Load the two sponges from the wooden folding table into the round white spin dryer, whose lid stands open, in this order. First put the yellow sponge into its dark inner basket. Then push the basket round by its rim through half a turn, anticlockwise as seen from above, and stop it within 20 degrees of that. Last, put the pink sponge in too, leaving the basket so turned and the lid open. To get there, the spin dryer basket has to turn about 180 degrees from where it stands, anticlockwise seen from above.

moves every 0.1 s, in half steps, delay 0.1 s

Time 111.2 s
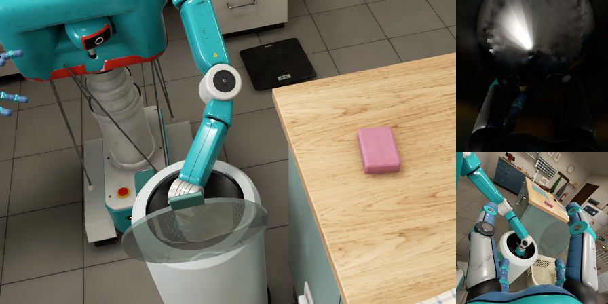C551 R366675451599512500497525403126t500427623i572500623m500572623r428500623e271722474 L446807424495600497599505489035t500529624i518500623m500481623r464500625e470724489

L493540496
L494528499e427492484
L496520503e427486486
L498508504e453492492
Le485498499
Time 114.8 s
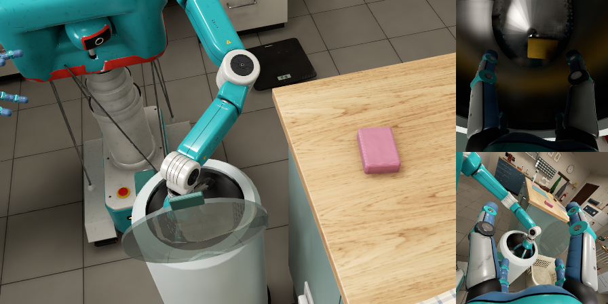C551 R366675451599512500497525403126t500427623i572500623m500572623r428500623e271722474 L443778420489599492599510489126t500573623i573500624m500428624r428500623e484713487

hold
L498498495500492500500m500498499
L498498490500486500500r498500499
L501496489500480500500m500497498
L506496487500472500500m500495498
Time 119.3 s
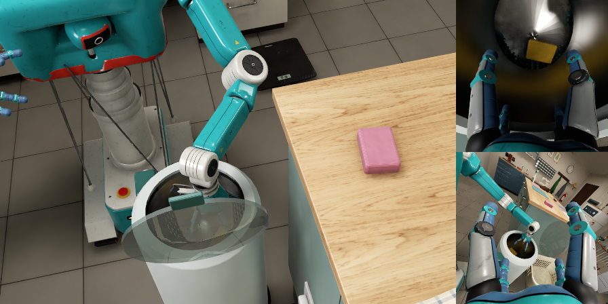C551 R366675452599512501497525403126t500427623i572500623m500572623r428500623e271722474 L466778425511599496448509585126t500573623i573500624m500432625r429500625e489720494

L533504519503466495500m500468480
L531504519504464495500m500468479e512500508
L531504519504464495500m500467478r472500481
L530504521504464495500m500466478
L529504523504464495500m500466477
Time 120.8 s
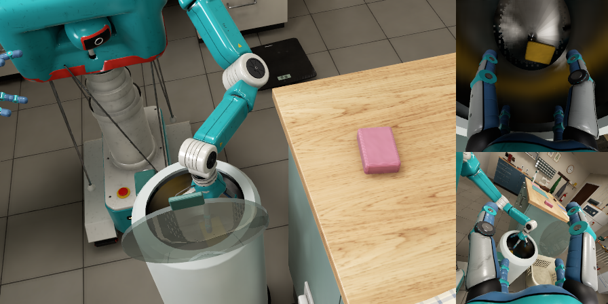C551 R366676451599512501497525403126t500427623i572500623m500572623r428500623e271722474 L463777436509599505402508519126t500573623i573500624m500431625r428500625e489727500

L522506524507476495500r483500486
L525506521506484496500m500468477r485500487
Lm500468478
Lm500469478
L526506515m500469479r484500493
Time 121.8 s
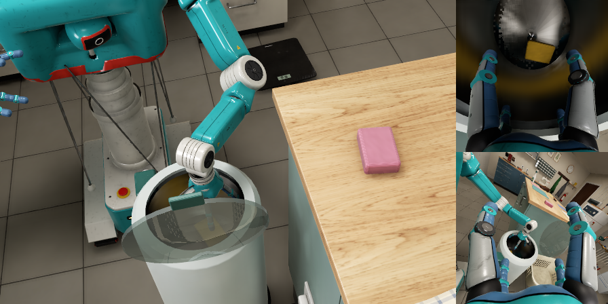C551 R366676451599512501497525403126t500427623i572500623m500572623r428500623e271722474 L462776437508599508400508504126t500573623i573500624m500430626r425500619e487727499

L480404481475500506500m500502499r508500506e531460491
L483396485472498506500m500512506r515500508e545446491
L492392489475496506500m500515508r514500507e548440492
L504394491478492505500m500511507e540442495
L513392491478488505500e538440499
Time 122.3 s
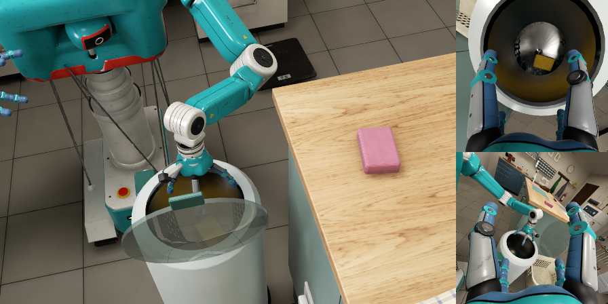C551 R367676451599512501497525403126t500427623i572500623m500572623r428500623e271722474 L457750431504599486400504500126t500573623i573500624m500420619r424500622e495716497

L521392494480486504500e536438500
L527396495483484503500m500502501e531442500
L530398493483482503500e530434502
L534398494485480504500e527438504
L538398496485480504500e520448505
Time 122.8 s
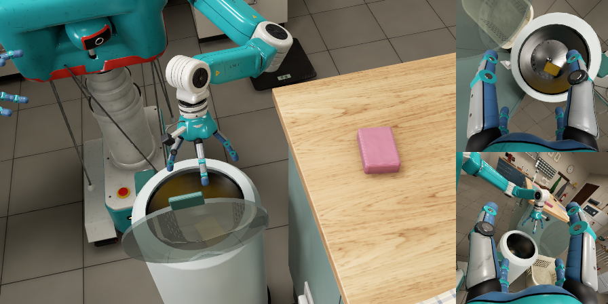C551 R367676451599512501497525403126t500427623i572500623m500572623r428500623e271722474 L464722428504595468401500486126t500573623i573500624m500427623r427500623e505699496

L540400495485480504500e517452506
L543402494485480504500e522440513
L548404492484478505500e520440514
L555410493483478507500e518456518
L564418491483478507500e517466520
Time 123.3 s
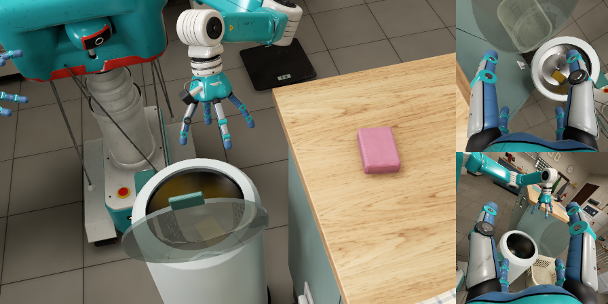C551 R366675451599512501497525403126t500427623i572500623m500572623r428500623e271722474 L476695426508589456406492467126t500573623i573500624m500427623r427500623e510683499

L572424489481478506500
L582434487480478508500
L589446486480478508500
L595460484480478508500
L597470483479480510500
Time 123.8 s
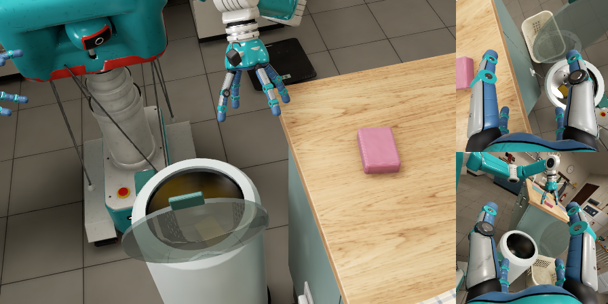C551 R366675451599512501497525403126t500427623i572500623m500572623r428500623e271722474 L497676422512581443416478451126t500573623i573500624m500427623r427500623e515676505

L604480484481480511500
L605490482482482509500
L602494483482484509500
L600496482482484509500
L595498484482484509500
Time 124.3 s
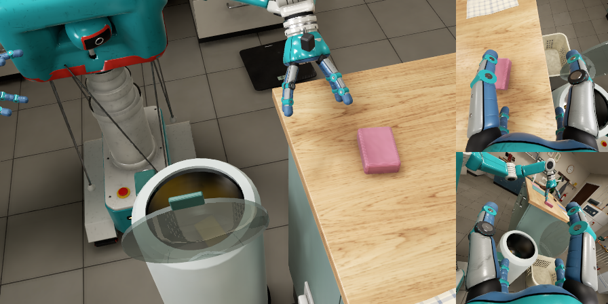C551 R366675451599512500497525403126t500427623i572500623m500572623r428500623e271722474 L525672416515572432429461442126t500573623i573500624m500427623r427500623e518677510

L585498486485486508500
L575498488488488507500
L561496490488490507500
L550498493490492506500
L540498495493494505500
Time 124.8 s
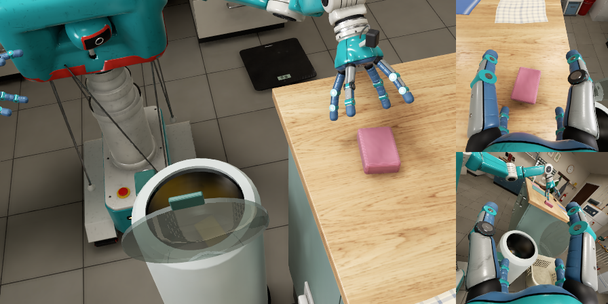C551 R366675451599512500497525403126t500427623i572500623m500572623r428500623e271722474 L547672412518564425440447440126t500573623i573500624m500427623r427500623e518677509

L521496497
hold
hold
L499498502498500499500
hold
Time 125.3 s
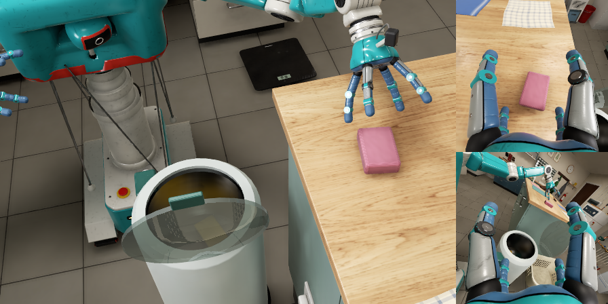C551 R366675451599512500497525403126t500427623i572500623m500572623r428500623e271722474 L553672411519562424442444440126t500573623i573500624m500427623r427500623e517676508

hold
L502504487
L504514473500498500500
L506526465
L507532468501498498500
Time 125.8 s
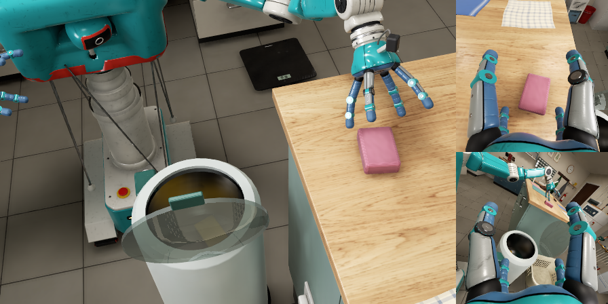C551 R366675451599512500497525403126t500427623i572500623m500572623r428500623e271722474 L553674408519562424442444440126t500573623i573500624m500427623r427500623e516676506

L505534476
L503532484
L504528491
L502520496
L500508500
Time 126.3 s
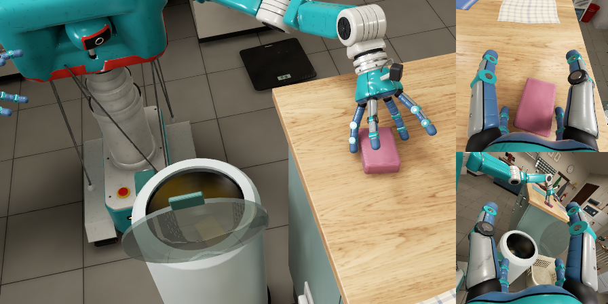C551 R367675451599512500497525403126t500427623i572500623m500572623r428500623e271722474 L554684401520562424442445440126t500573623i573500624m500427623r427500623e512678501

hold
Lt500497500i497500500m500502500r503500501
Lt500494502i490500503m500509503r511500504
Lt500485504i477500505m500523506r524500506
Lt500477504i464500504m500536504r537500504
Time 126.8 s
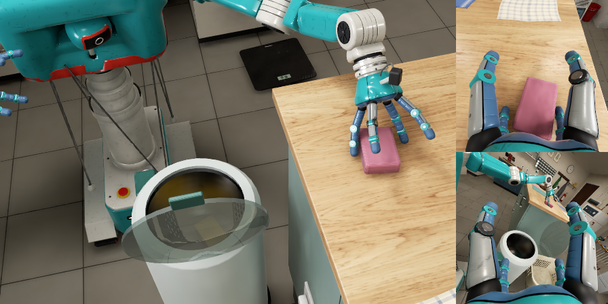C551 R366675451599512501497525403126t500427623i572500623m500572623r428500623e271722474 L554685401520562424442445440126t500570624i570500624m500430624r429500624e512679501

Li470500502
Lt500489500i482500499m500518499r518500499
Lt500516495i525500494m500476494r475500494
L499498502i530500495m500469493r468500493
L500500504t500507498i507500496m500489494r489500494
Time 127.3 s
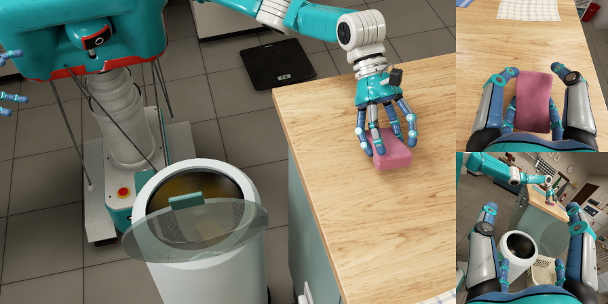C551 R366675451599512501497525403126t500427623i572500623m500572623r428500623e271722474 L554685401520562424442445440081t500551627i540500628m500457628r457500628e512679501

L499500506t500494498i500500497m500498496r498500496
L499500506t500497499i502500498m500501499r501500499
L498500504
L498500504t500501500i504500500m500500501r500500501
L498500504t500499500
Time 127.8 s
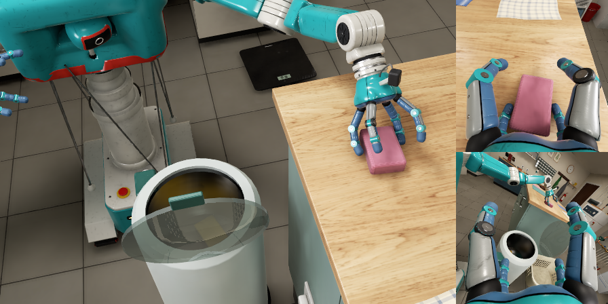C551 R366675451599512501497525403126t500427623i572500623m500572623r428500623e271722474 L554686402520562424442445440106t500559623i558500623m500439622r439500622e513680502

L500500504t500496500i496500500m500506501r506500501
L500500504t500496500i493500500m500508501r508500501
L498500504t500487500i480500500m500521500r521500500
L497500505t500498500i496500500m500504500r504500500
Lt500499500i498500500m500503500r503500500
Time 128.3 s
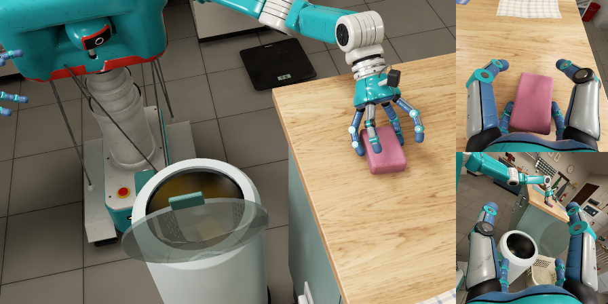C551 R366675451599512501497525403126t500427623i572500623m500572623r428500623e271722474 L554687402520562424442445440093t500554623i552500624m500448624r448500624e514682503

L500500504t500502500
L500500504t500499500
Lt500496500i497500500m500503500r503500500
L498498504t500497500r502500500
Lt500488499i483500498m500517498r517500498
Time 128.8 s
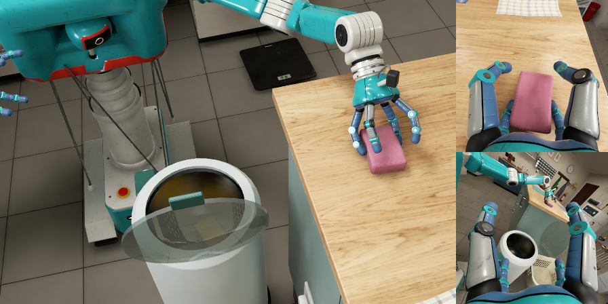C551 R367675451599512501497525403126t500427623i572500623m500572623r428500623e271722474 L554688403520562424442445440087t500551623i549500624m500451624r451500624e514683504

Lt500498500i499500500m500502500r502500500
Lt500491499i488500498m500512498r513500498
Lt500503500i507500500m500494500r495500500
Lm500494500r495500500
Lm500492500r492500500
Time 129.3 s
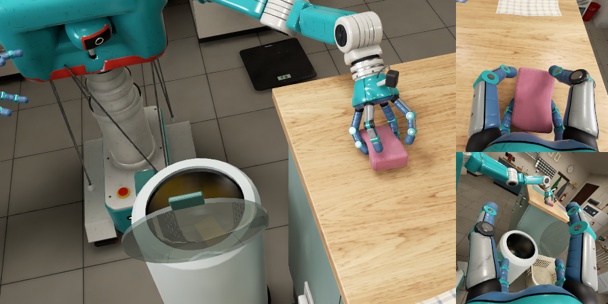C551 R366675451599512501497525403126t500427623i572500623m500572623r428500623e271722474 L554688403520562424442445440071t500543623i539500623m500459623r459500623e515683504

Lm500495500r495500500
hold
Lt500497500i496500500m500503500r503500500
Lt500488499i483500498m500518498r518500498
Lt500497500i498500500m500505500r505500500
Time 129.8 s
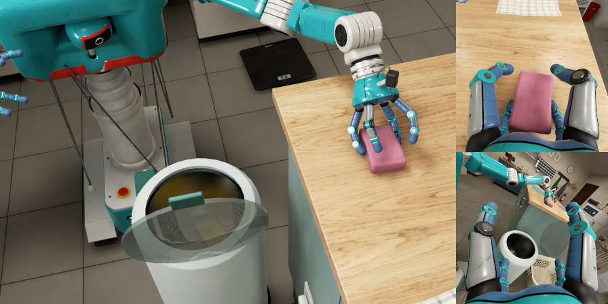C551 R366675451599512501497525403126t500427623i572500623m500572623r428500623e271722474 L554688403520562424442445440080t500545623i545500623m500452623r452500623e515683504

Lt500493499i491500499m500509499r509500499
Lt500502501i504500501m500500501r500500501
L499498502r501500500
hold
Lr501500500
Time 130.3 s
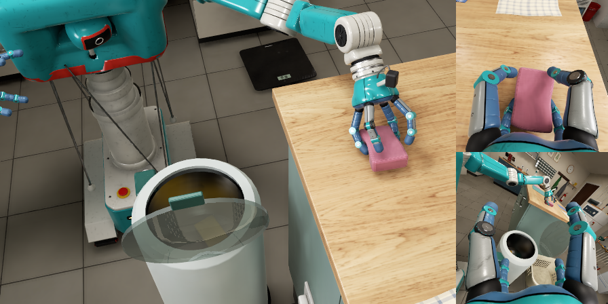C551 R366675451599512501497525403126t500427623i572500623m500572623r428500623e271722474 L554688403520562424442445440069t500541623i540500623m500458623r458500623e515683504

hold
Lm500502500
hold
L500488504t500497499i496500499m500504499r504500499
L498472508t500488498i484500497m500516497r516500497
L490454511499502497500t500495500i495500500m500505500r505500500
L480440514504506493500t500499500i500500501m500501500r502500500
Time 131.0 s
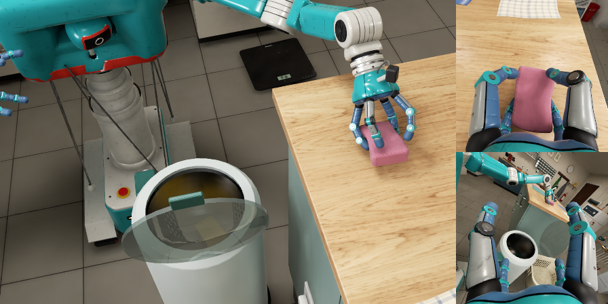C551 R367675451599512501497525403126t500427623i572500623m500572623r428500623e271722474 L553685404520562424442445440057t500535623i533500622m500464622r464500622e515682504

L461436521510514485500t500492499i490500498m500512498r512500498
L434438526515526474500t500497500i499500500m500504500r503500500e509474513
L414454529521534466500t500496500i496500500m500505500r504500500e511478519
L404470527525540463500m500502500r502500500
L401486525525542463500t500490497i486500496m500516495r517500495
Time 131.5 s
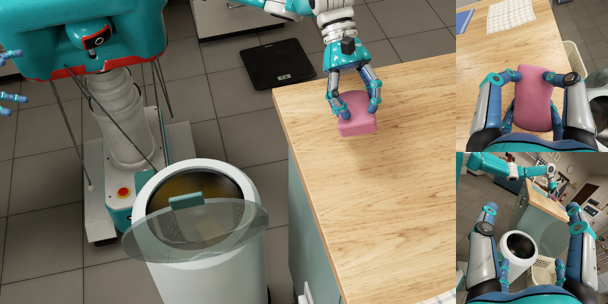C551 R366675451599512501497525403126t500427623i572500623m500572623r428500623e271722474 L537671410518567429420468449051t500531623i530500622m500466623r466500623e517675507

L404498524525544463500t500498500i498500500m500503500r503500500
L408508524524546465500t500499501i500500501m500504501r504500501
L411516523523546467500t500495499i491500498m500510498r510500498
L414528520523548467500t500485494i477500490m500524490r525500490
L420536518522548469500t500482492i473500487m500528487r529500487
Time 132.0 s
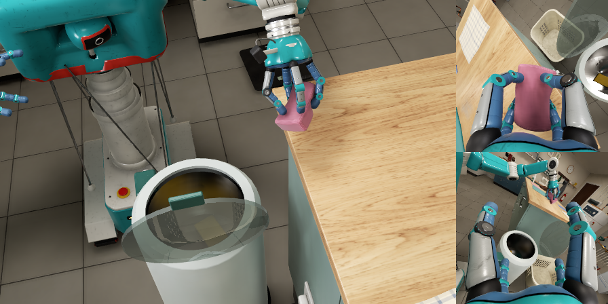C551 R366675451599512501497525403126t500427623i572500623m500572623r428500623e271722474 L511673416515577438401507486039t500525622i524500622m500472623r471500623e516674507

L422544518521550470500t500490496i485500493m500517493r518500492
L427550518523550471500t500498500i496500499m500508498r508500497
L429558517522552473500t500502502i502500502m500504500r504500500
L435564515519552474500t500503502i503500502m500502500r502500500e494514490
L437570516519554474500t500502502i502500502m500502500r502500500e495518493
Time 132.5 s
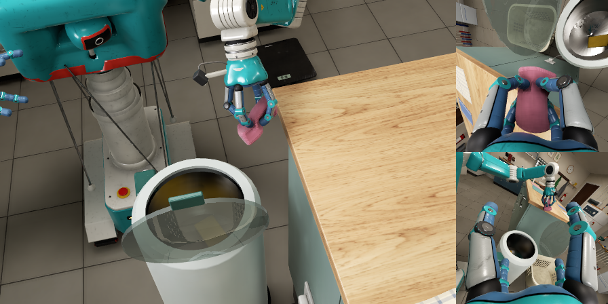C551 R366675451599512501497525403126t500427623i572500623m500572623r428500623e271722474 L491688421510586450413532537026t500518620i515500620m500478621r478500621e515678504

L438572517520554477500t500501501i502500501m500502500r503500500e492522489
L439576515520556478500t500501501i502500501m500502500r502500500
L440578513518556482500
L440578513518556482500m500502499
L439578515517556484500r503500499
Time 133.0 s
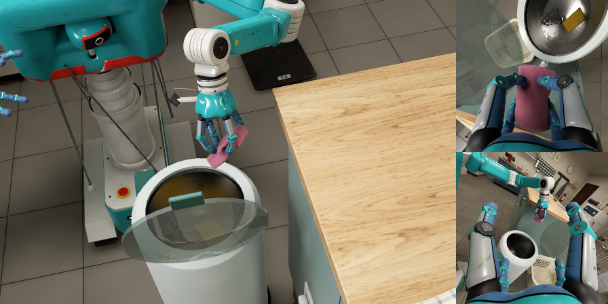C551 R367675451599512501497525403126t500427623i572500623m500572623r428500623e271722474 L474710425506592462452536580033t500521623i520500622m500475623r474500623e512684501

L442574514514554485500i500500501m500502499
L447568512513552486500t500501500
L454558511512546490500m500503500
L460550509510540494500
L465542507507532495500r503500499
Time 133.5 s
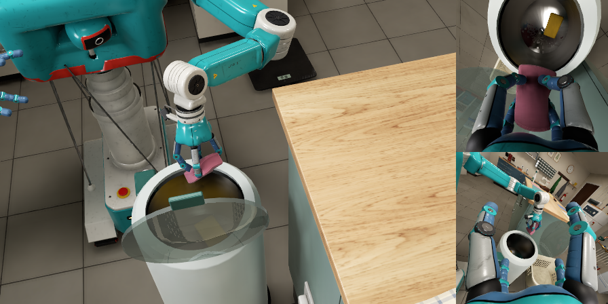C551 R366675451599512500497525403126t500427623i572500623m500572623r428500623e271722474 L459729429502596473500527596036t500522623i521500623m500473623r473500623e507692496

L472534506507526495500
L481522506504518495500i500500499
L492506503503508499500
Lm500503499
hold
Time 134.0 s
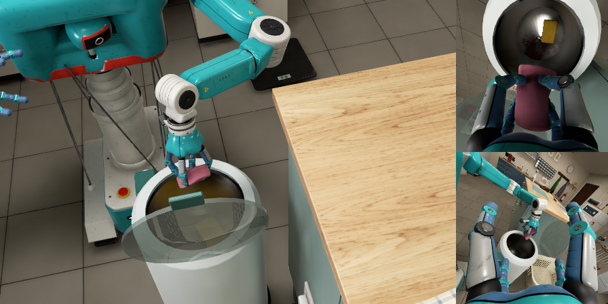C551 R366675451599512500497525403126t500427623i572500623m500572623r428500623e271722474 L454736430501598478518522596036t500523623i522500623m500473624r473500623e503695494

hold
L501520498502500501500
L502546496506500501500
L504566493509500500500
L504578491512500499500e481526493
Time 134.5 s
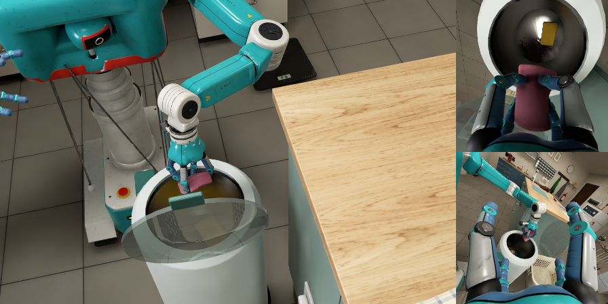C551 R367675451599512500497525403126t500427623i572500623m500572623r428500623e271722474 L454743429500598481518519597036t500523623i522500623m500473624r473500623e502698494

L503590490512500499500
L504596487509498500500
L506600487509498500500
L508598488507500499500
L506598487505500498500
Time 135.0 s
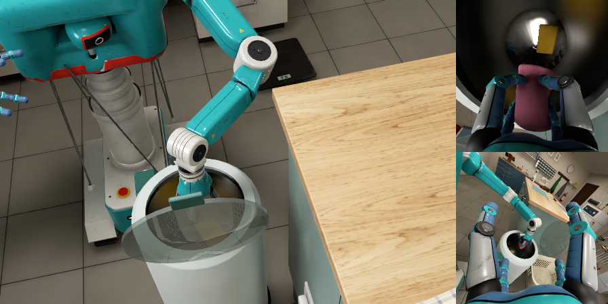C551 R367675451599512500497525403126t500427623i572500623m500572623r428500623e271722474 L456770426501600491518508598036t500523623i522500623m500473623r473500623e495708492

L506600487505500498500
L509596487
L508592488501498498500
L507584490
L505574489
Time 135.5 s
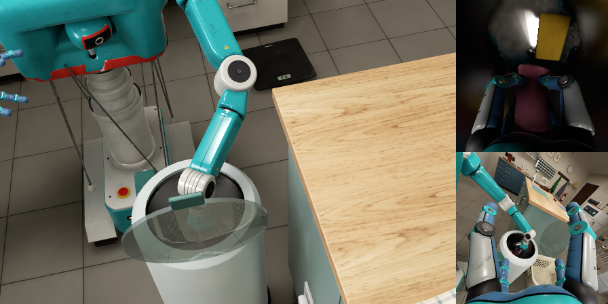C551 R367675451599512500497525403126t500427623i572500623m500572623r428500623e271722474 L458797422502600496518504598036t500523623i522500623m500473623r473500623e482719490

L507564490496500498500
L506554492
L504542495
L502530496
L503514499499500497500
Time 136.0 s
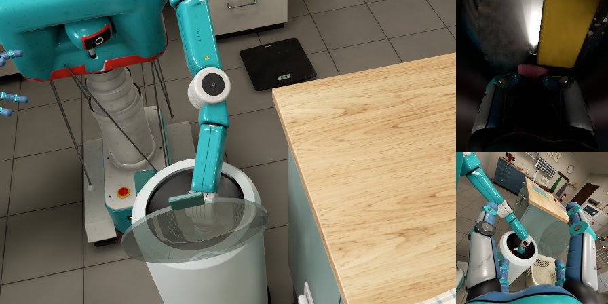C551 R366675451599512500497525403126t500427623i572500623m500572623r428500623e271722474 L459813420503600494518505598036t500523623i522500623m500473623r473500623e465724487

L500502500
hold
hold
hold
hold
Lt500508502i507500502m500495501r495500501
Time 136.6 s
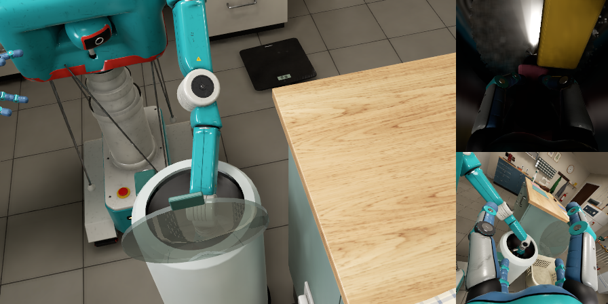C551 R366675451599512501497525403126t500427623i572500623m500572623r428500623e271722474 L459814420504600494518505598036t500523623i522500623m500473623r473500623e459723485

Lt500522502i522500502m500482501r482500501
Lt500531500i532500500m500473500r473500500
Lt500526499i528500499m500475499r475500499
Lt500515498m500484498r484500498
Lr493500499
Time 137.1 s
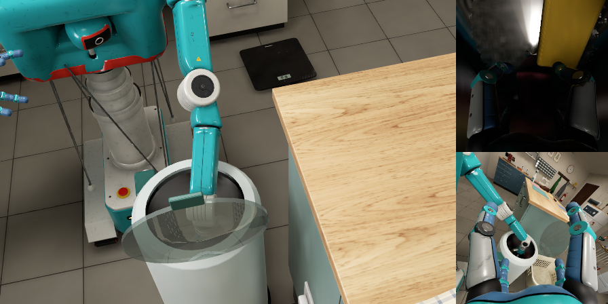C551 R366675451599512501497525403126t500427623i572500623m500572623r428500623e271722474 L459814420504600494518505598091t500553624i551500624m500448624r448500624e459723485

Lm500498499
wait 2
L500494500
L499474502m500499500
L498450504t500502500i502500500m500498500r499500500
L501434507e588484516
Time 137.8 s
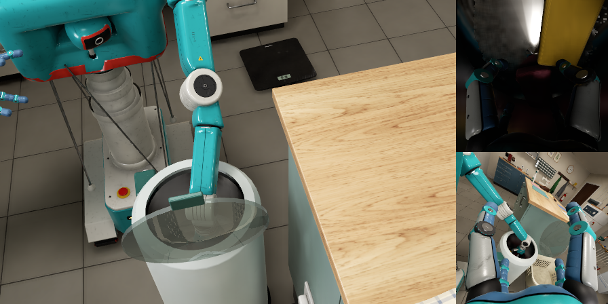C551 R366676451599512501497525403126t500427623i572500623m500572623r428500623e271722474 L459812419504600494518505598098t500556623i556500623m500444623r444500623e464723486

L495418506499500502500t500504500i504500500m500496500r497500500e578472509
L492408512501500503500r497500500
L489400517503502504500t500503500i503500500m500497500r496500500
L485398522500502504500t500504500i505500500m500496500r495500500
L486400524497500505500t500503500i503500500m500497500r497500500
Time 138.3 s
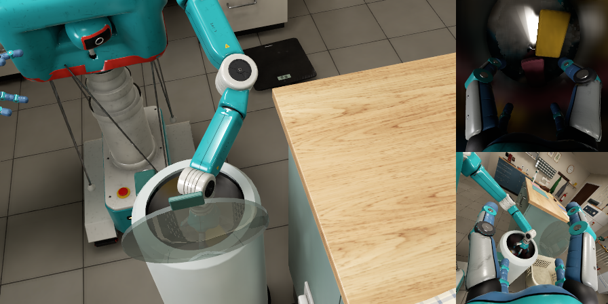C551 R366675451599512501497525403126t500427623i572500623m500572623r428500623e271722474 L458791422503600494518505598106t500560623i559500623m500440623r441500623e485716489

L488402525494500504500t500504500i505500500m500495500r495500500
L489402523490502502500m500497500r497500500
L489400522484502501500t500503500i504500500m500496500r496500500e546460516
L492400521479500498500t500503500
L495400520476500499500t500503500i503500500m500497500r497500500
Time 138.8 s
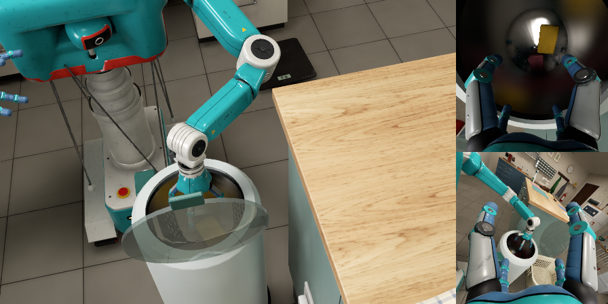C551 R366675451599512501497525403126t500427623i572500623m500572623r428500623e271722474 L455767428500599487518512598116t500565623i565500624m500435623r435500623e499707494

L496400518476500499500t500503500i503500500m500497500r497500500
L497404516474500498500m500497500r497500500
L497406514474500498500t500503500i503500500m500497500r497500500
L499412515476500499500
L498420513478500500500t500503500i502500500m500498500r498500500
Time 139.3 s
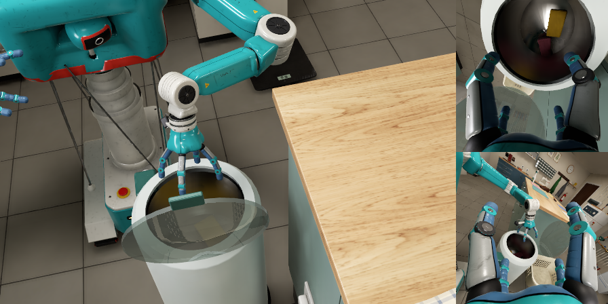C551 R366675451599512501497525403126t500427623i572500623m500572623r428500623e271722474 L454738432501592462518537591126t500569623i570500623m500430623r430500623e508697499

L499432511480500499500
L500442509483500498500i501500500m500498500r499500500
L501452507487500500500i501500500m500499500r499500500
L499462506489500499500
L498478504494500499500
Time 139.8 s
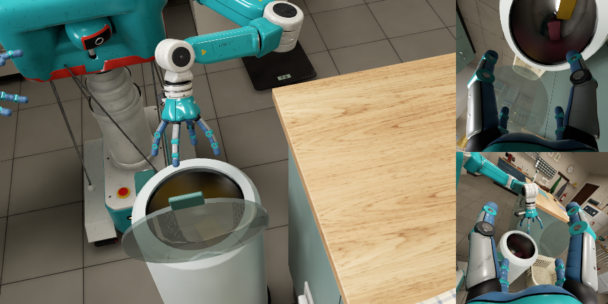C551 R366675451599512501497525403126t500427623i572500623m500572623r428500623e271722474 L454720434501584446518553583126t500573623i572500623m500427623r428500623e512691502

hold
hold
hold
hold
hold
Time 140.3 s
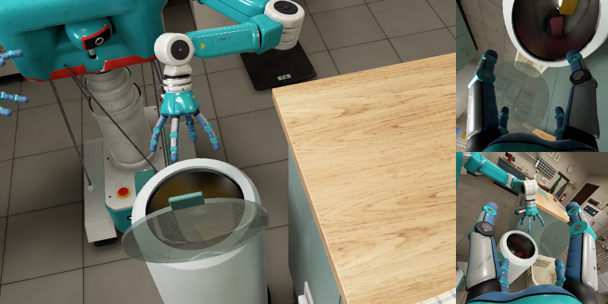C551 R366675451599512501497525403126t500427623i572500623m500572623r428500623e271722474 L453717434502583444518555581126t500573623i573500623m500427623r427500623e512690502

hold
hold
hold
L501496503
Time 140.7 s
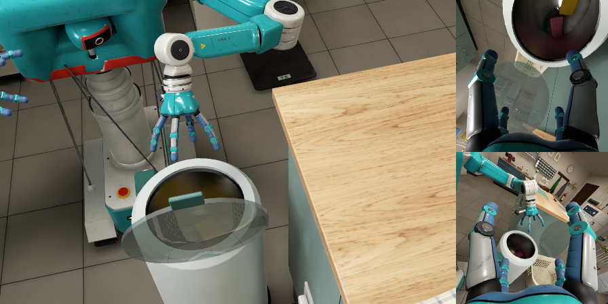C551 R366675451599512501497525403126t500427623i572500623m500572623r428500623e271722474 L453718434502583444518555581126t500573623i573500623m500427623r427500623e512690502

done
